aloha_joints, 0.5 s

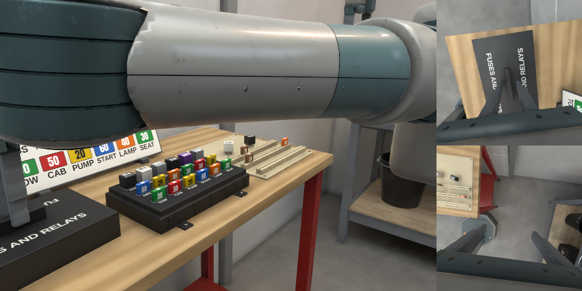R joints -4 119 24 116 -56 93 -146, 412 -439 1156, 0 0 -100, 0 -100 0, 128. L joints 106 76 -104 90 -86 91 -73, 537 601 939, 0 0 -100, 100 6 0, 40. Torso joints 647. Base. Camera -34 766 1212, 62 -72 -31, -76 -65 1
[1.847, 1.330, -1.819, 1.570, -1.502, 1.592, -1.279, 0.31, -0.078, 2.082, 0.427, 2.023, -0.969, 1.618, -2.543, 1.00, 0.647, 0.000, 0.000, 0.000]

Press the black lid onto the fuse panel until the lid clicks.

[1.820, 1.334, -1.824, 1.576, -1.509, 1.559, -1.278, 0.31, -0.077, 2.081, 0.427, 2.023, -0.969, 1.618, -2.542, 1.00, 0.647, 0.000, 0.000, 0.000]
